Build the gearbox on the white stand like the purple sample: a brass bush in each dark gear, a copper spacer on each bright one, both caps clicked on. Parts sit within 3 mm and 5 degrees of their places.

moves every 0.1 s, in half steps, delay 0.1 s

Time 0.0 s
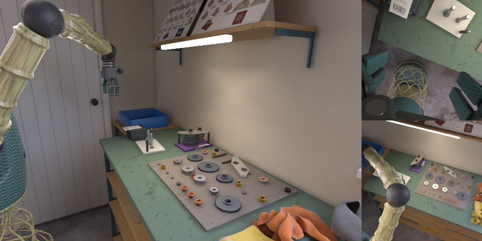C515 R406542556501600500556499417112e394467437

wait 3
Re504490502
R500502500e505484503
R498502501e505480503
Re505480503
Re505474503
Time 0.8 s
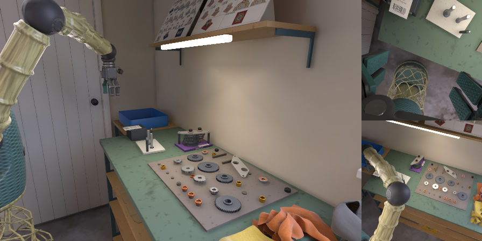C515 R406543556501600500556499417112e394464438

Re507472505
Re509470505
Re509468505
Re508466506
Re509466508
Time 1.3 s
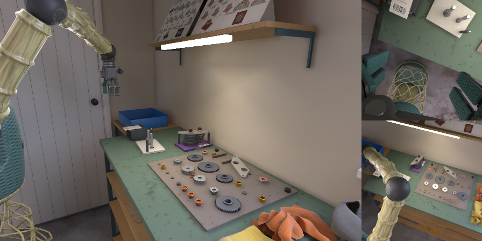C515 R406543556501600500556499417112e397454440

Re509466508
Re509466508
Re509466508
Re509466511
Re509468511
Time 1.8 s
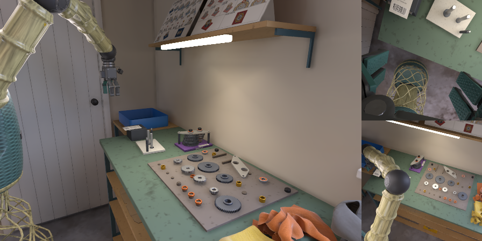C515 R406543556501600500556499417112e399447442

Re509470511
Re508472509
Re506476508
R498498501e505482506
Re504486505
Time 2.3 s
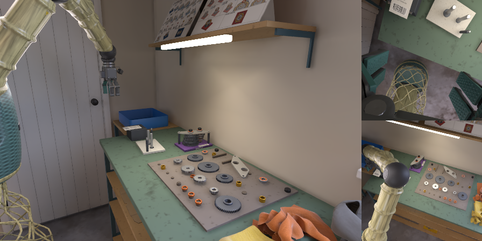C515 R406543556501600500556499417112e401438445

R500498500
Re501492502
hold
hold
hold
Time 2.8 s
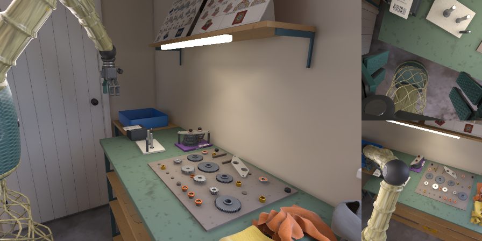C515 R406543556501600500556499417112e402436446

hold
B500500499
B500500493
B500500483
B500500472
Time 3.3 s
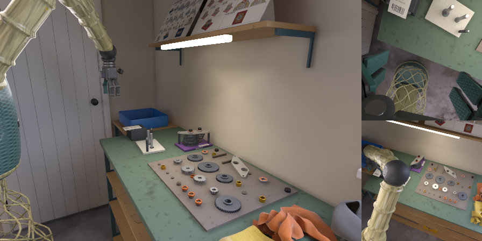C515 R408543553501600499554499416112e401436443

R500498497 B500500460
R500498497 B500500450
B500500442
R500500497 B500500435
B500500430
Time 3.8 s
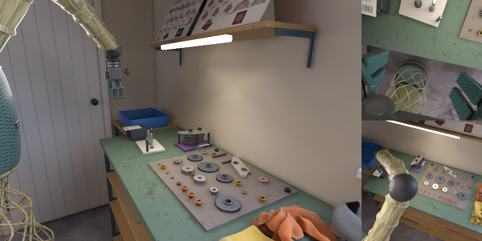C515 R423543524501600499537499407112e395436418

B500500426
B500500423
R497498500 B500500422
B500500424
B500500427
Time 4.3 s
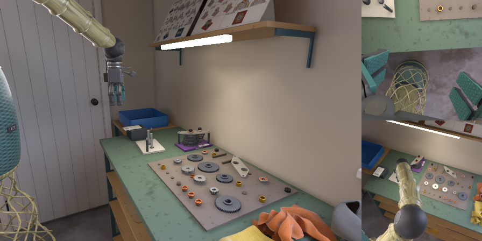C515 R434542479500600499509499400112e377436386

B500500433
B500500439
B500500447
R500500503 B500500456
B500500466
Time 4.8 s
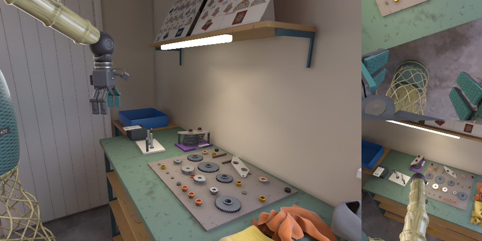C515 R434542444500600500487500401112e357436365

R501500504 B500500478
B500500490
R501500504 B504500497
B513500500
B524500501
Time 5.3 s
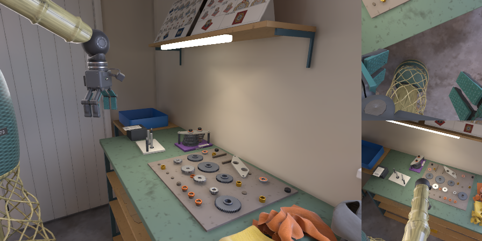C515 R435542438501600499482499402112e356436362

B535500500
B545500500
B553500500
B558500500
B561500500
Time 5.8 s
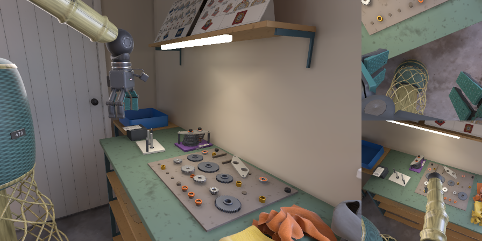C515 R460542433500600499482499402112e381436358

B561500500
B559500500
B555500500
R498498501 B548500500
B539500500
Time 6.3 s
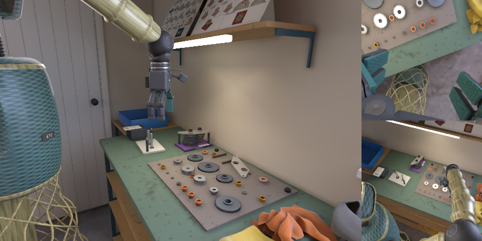C515 R491543427500600499482499402112e411436352

B529500499
B517500499
B506500502
B500500510
B499500523
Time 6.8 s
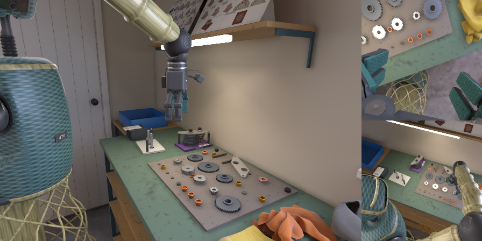C515 R499542428500600499483499401112e420436352

B499500536
R504502505 B499500547
B500500557
R498498504 B500500565
B499500570
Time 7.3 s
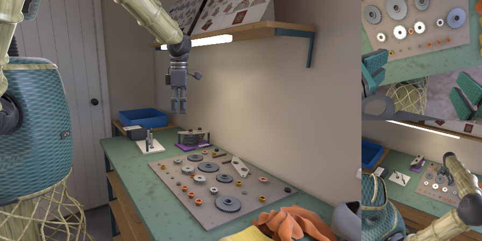C515 R501542454500600499500499400112e433436364

B499500573
B500500574
B500500573
B500500569
R498500501 B500500562
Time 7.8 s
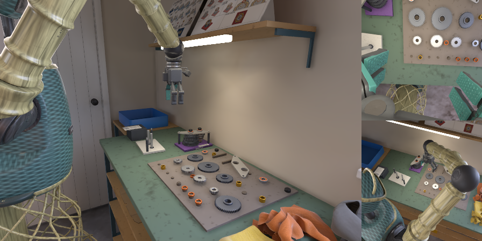C515 R494543498501600499527499404112e453436392

B500500553
B500500542
R500500497 B500500529
B500500516
R501498494
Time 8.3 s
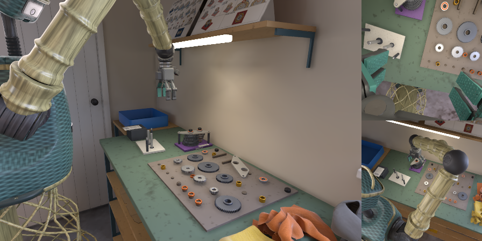C515 R484543523501600499543499410112e462436415

hold
hold
hold
hold
R510512481500500500460
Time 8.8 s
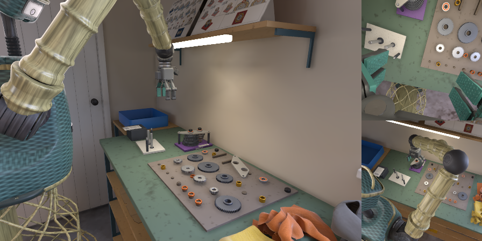C515 R484542522501600500543499410112e463436415

R522526461500500500460
R534540441500498500460e520516455
R543548426500498500474e526522443
R545552419500498500500e525524438
R545552419500498500500e521526441
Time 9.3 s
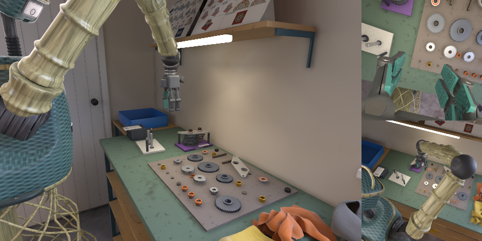C515 R494554505500600500544499410066e468441402

R545554422500498500500e520528442
R546554421e520528442
R547554418499498498500e518528444
R545554419e517530442
R545554419500498500500
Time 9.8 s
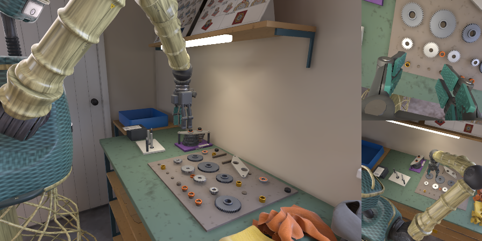C515 R507569483500600500545500411066e474449385

R546554421
R547554418e512534446
R547554418499498498500e512536446
R545554419e511538447
R546554421499498498500e508538450
